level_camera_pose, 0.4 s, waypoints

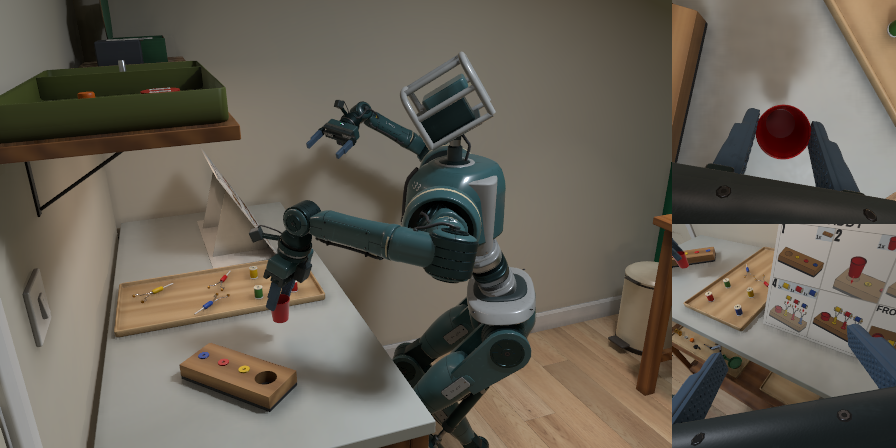R -54 428 1789, -60 42 -68, -79 -16 59, 110. L -146 584 1085, -31 94 16, 47 1 88, 45. Base. Camera 1536, -1 36 93, 100 4 0
R486607697440542432421484559110 L464646521469594516547501588045 B500500500

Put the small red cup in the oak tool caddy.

L467634507469594516547501588035
